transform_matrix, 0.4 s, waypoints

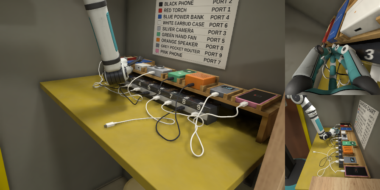R 731 197 99, 63 77 -11, -37 17 -92, 6, tips 0 -11 146, 10 -4 144, 6 7 145, -6 11 145, -10 -4 145. Base. Camera 196 -578 300, 62 71 -34, 76 -64 5
matrix: 0.684 -0.366 0.631 0.731 -0.618 0.169 0.768 0.197 -0.388 -0.915 -0.110 0.099; gripper: 0.006; thumb: 0.000 -0.011 0.146; index: 0.010 -0.004 0.144; middle: 0.006 0.007 0.145; ring: -0.006 0.011 0.145; little: -0.010 -0.004 0.145
base: 0.000 0.000 0.000

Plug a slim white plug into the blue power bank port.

matrix: 0.683 -0.367 0.631 0.731 -0.618 0.169 0.768 0.198 -0.388 -0.915 -0.111 0.091; gripper: 0.000; thumb: 0.000 -0.006 0.143; index: 0.006 -0.002 0.141; middle: 0.003 0.003 0.142; ring: -0.003 0.004 0.141; little: -0.004 -0.002 0.141
